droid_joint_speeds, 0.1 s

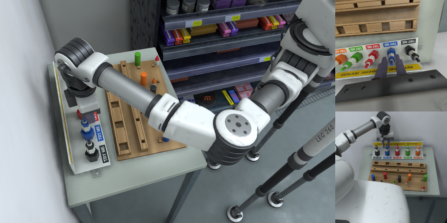R joints -37 97 86 85 83 95 124, 810 -55 120, 0 1 -100, -14 99 1, 22. Torso joints 635. Base. Camera 787 392 776, -25 -52 -82, -95 28 11

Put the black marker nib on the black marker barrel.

[-0.33, 0.05, -0.06, 0.70, -0.09, -0.04, -1.08, 0.75, 0.000, 0.000, 0.000, 0.00]
